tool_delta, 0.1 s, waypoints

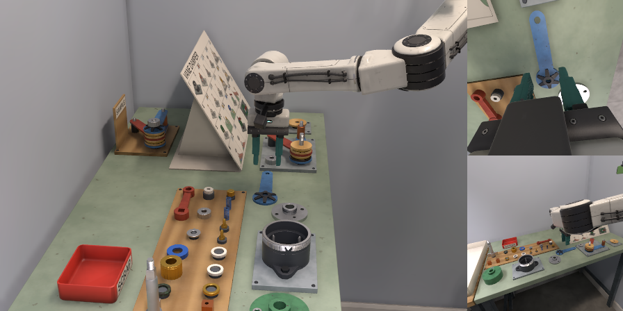R 80 658 1344, -1 100 0, 100 1 -8, 43. Base. Camera 1603, 0 44 90, 100 0 0

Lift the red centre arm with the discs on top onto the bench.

R531507460499500486500
